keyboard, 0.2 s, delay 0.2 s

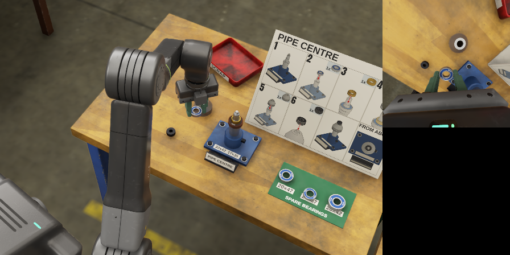R 27 1173 926, 0 100 0, 96 0 28, 33. Base. Camera 1266, 1 81 59, 100 -1 0

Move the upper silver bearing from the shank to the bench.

> f25 x11
